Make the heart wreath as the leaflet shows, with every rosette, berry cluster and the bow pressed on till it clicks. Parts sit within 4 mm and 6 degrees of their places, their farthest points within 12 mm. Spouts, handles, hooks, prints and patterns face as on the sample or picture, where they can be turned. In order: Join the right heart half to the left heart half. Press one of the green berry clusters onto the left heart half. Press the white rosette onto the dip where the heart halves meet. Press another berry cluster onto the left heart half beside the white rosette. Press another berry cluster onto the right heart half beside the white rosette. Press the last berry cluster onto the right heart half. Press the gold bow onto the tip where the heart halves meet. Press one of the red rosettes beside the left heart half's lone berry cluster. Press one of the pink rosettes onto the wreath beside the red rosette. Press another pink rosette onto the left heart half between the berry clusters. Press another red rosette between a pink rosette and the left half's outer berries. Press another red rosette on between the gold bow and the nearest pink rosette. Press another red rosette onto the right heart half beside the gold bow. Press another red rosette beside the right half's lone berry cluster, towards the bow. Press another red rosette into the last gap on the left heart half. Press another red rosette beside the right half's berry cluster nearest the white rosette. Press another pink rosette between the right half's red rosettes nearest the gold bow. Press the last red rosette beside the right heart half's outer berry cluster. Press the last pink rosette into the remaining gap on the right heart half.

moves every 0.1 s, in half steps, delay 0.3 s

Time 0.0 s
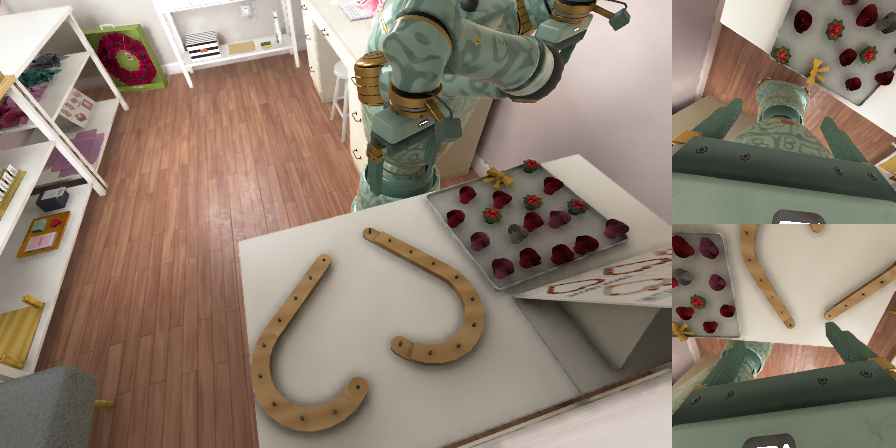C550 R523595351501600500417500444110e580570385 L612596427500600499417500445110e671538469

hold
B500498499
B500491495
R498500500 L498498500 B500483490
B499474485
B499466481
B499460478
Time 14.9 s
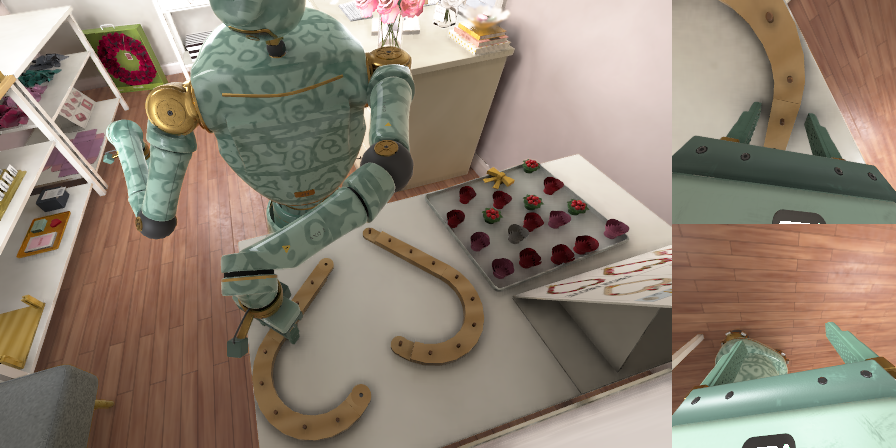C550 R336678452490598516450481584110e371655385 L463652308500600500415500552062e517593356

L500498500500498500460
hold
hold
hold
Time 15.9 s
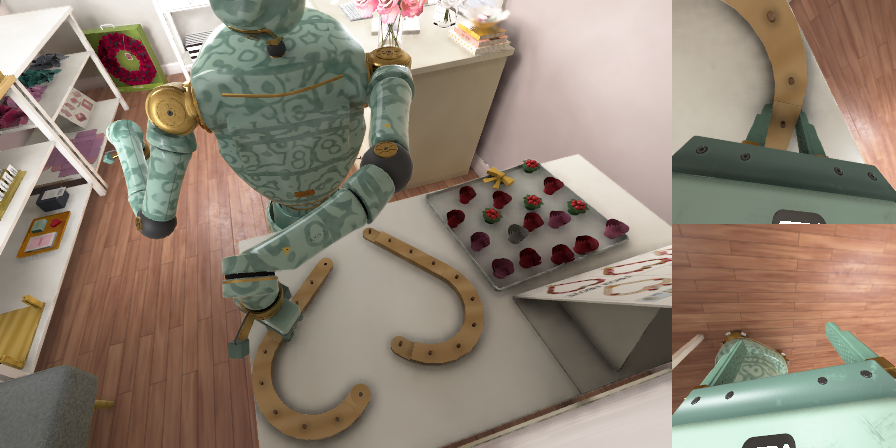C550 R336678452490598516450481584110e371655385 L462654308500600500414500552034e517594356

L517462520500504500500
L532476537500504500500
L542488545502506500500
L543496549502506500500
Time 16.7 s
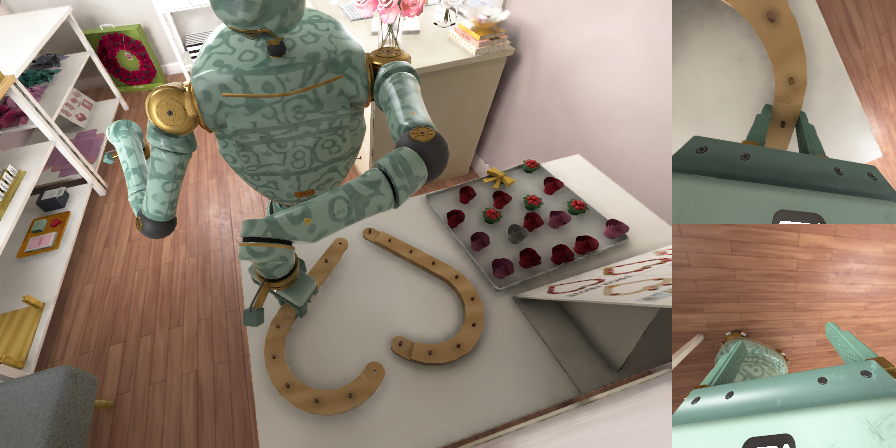C550 R336678452490598516450481584110e371655385 L471645317500600500417500555034e533587356

L534498539500504498500
L527500533
L518500522502502500500
L512500514502502500500
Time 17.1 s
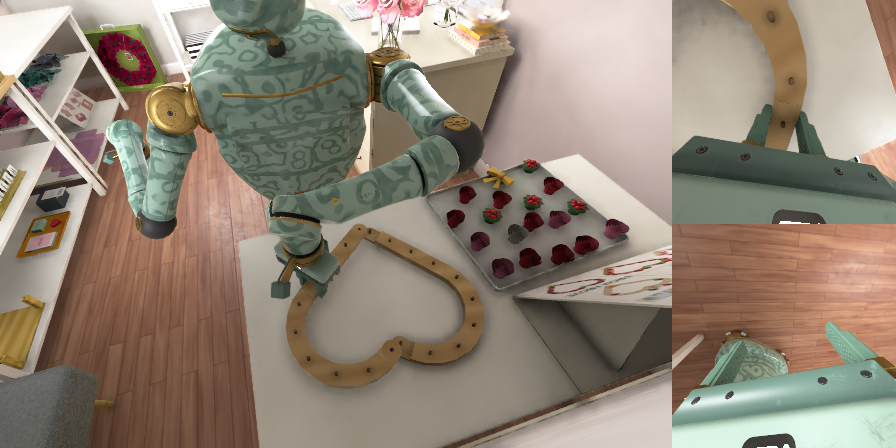C550 R336678452490598516450481585110e371655385 L481644327500600500419499559034e546585358

L506498507
hold
hold
hold
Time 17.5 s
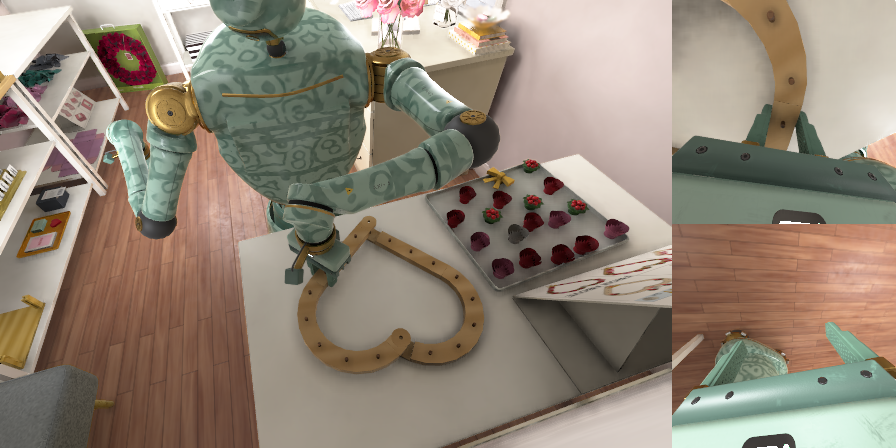C550 R336678452490598516450481585110e371655385 L485645332500600501420500560034e552584360

hold
L500510500498500500500
L502520500
L502522500498500500500
L502520500
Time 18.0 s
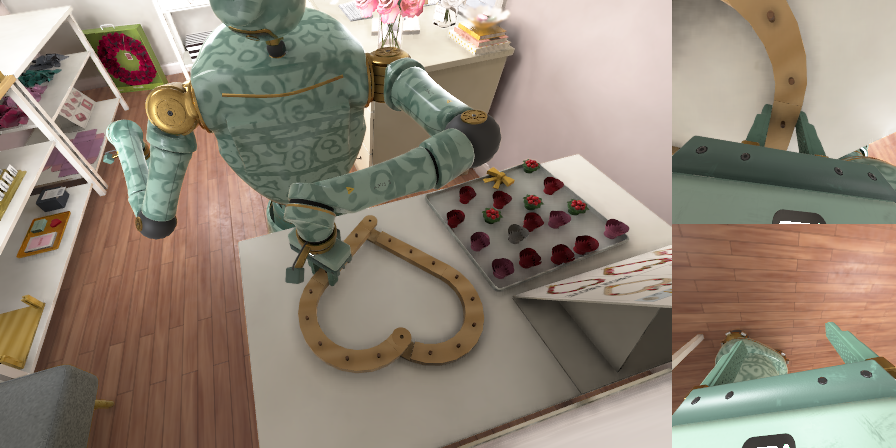C550 R336678452490598516450481584110e371655385 L485645332500600500420500560034e552584360

L500516502
L500514502
L499514502
L499514502
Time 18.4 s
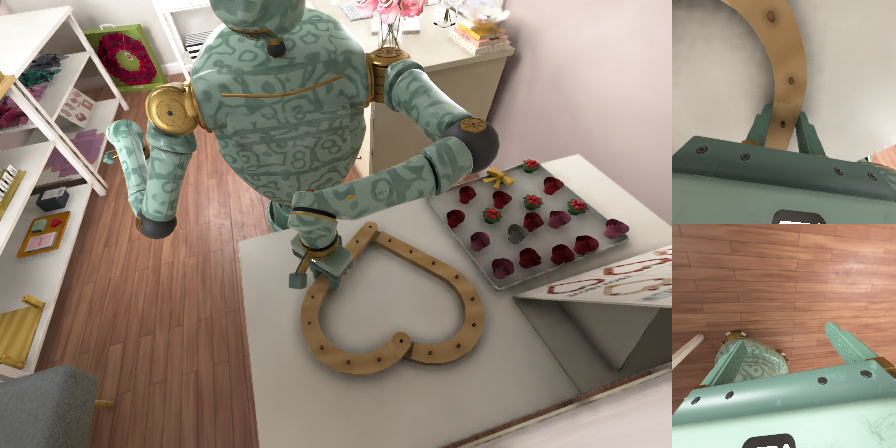C550 R336678452490598516450481584110e371655384 L486650332500600500420500560034e552587360

L500508500
hold
hold
hold
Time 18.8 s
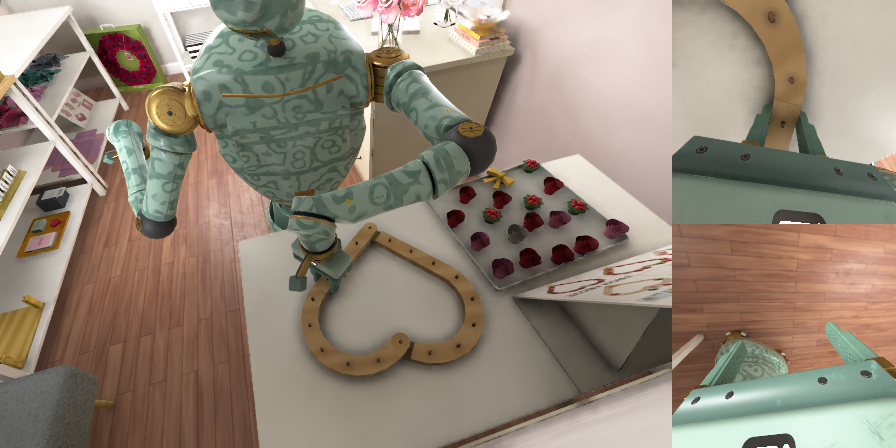C550 R336678452490598516450481584110e371655385 L485653332501600499420501560034e552589360

L500500502502500501512
hold
hold
hold
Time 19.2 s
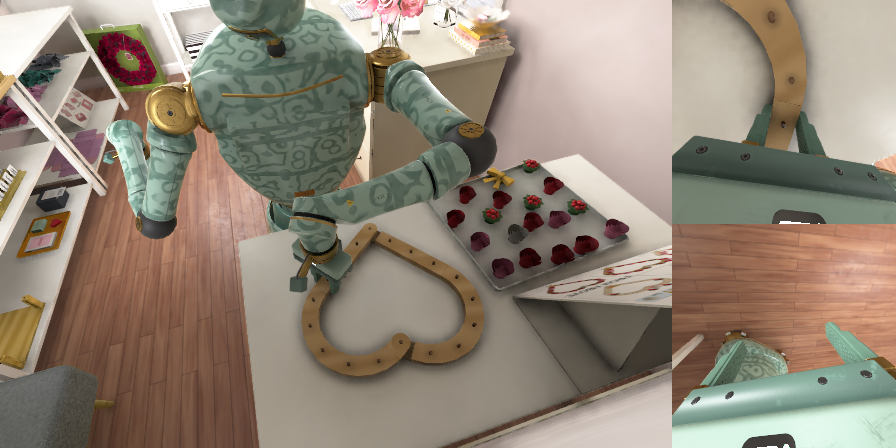C550 R336678452490598516450481584110e371655385 L486653332500600499420501560036e552589360

L500498500500500500504
hold
L499496502
L499488502
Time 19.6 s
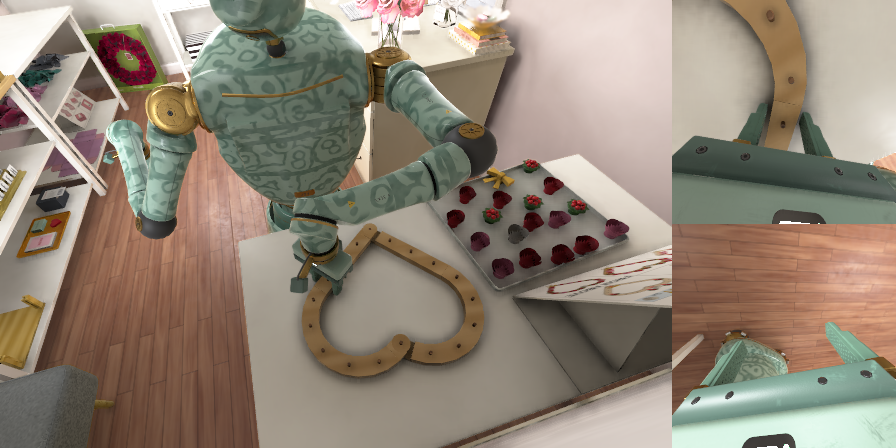C550 R336678452490598516450481584110e371655384 L486653332500600500420500560050e552590360

L500476502
L503456503
L509440512500500500464
L528454538
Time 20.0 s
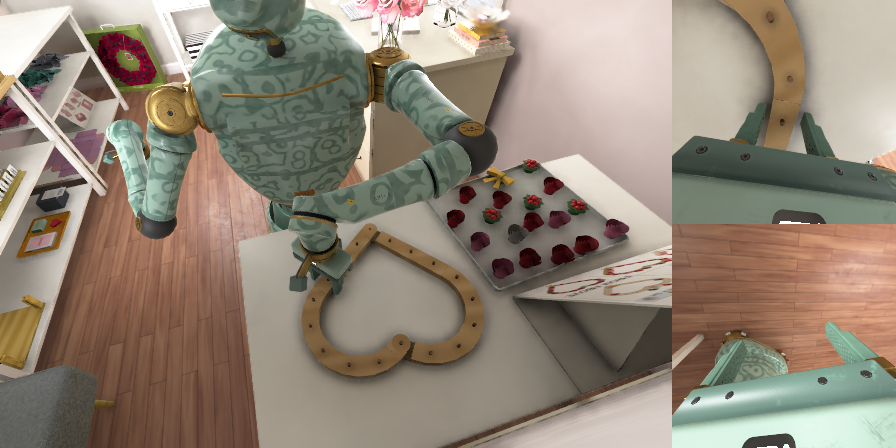C550 R336678452490598516450481584110e371655385 L485651332500600500420500560050e552589360

L547480567
L557494579
L559498580
L558500583e567502545
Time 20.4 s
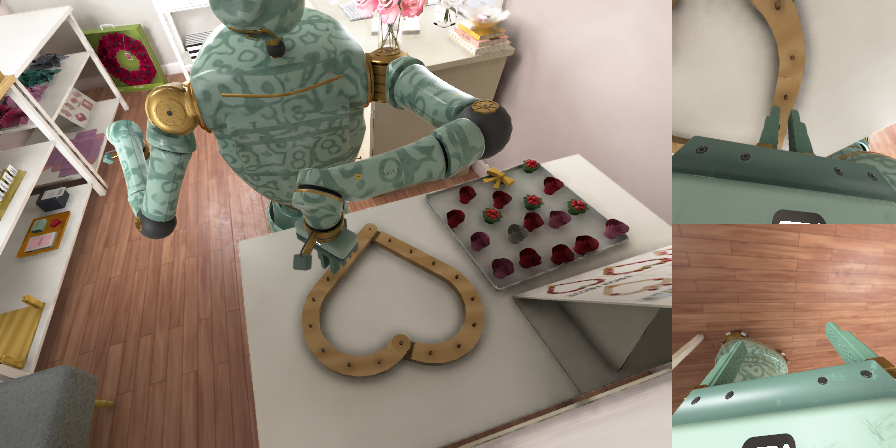C550 R336678452490598516450481584110e371655384 L490642338500600500420500560014e556581362

L555502579
L548504568
L539504556
L526504539
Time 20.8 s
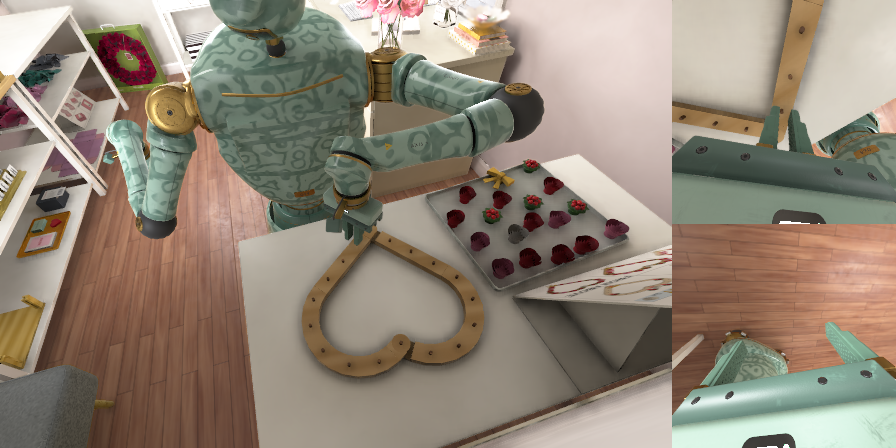C550 R336678452490598516450481585110e371655385 L503641355500600499420500561014e572580371

L516504523
L509502510
hold
L500498502
